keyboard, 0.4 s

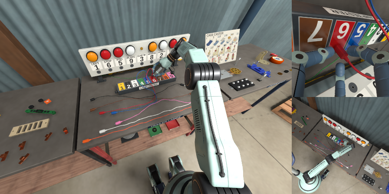R 68 489 648, -63 78 -5, -77 -63 -7, 28, tips 0 -20 146, 20 11 146, -20 11 146. Base. Head -18 50. Camera 567, 0 76 65, 100 0 0

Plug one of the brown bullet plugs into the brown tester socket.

> d44 r45 s17 k1 e4 l15 thumb 0 -1 0 index 0 0 1
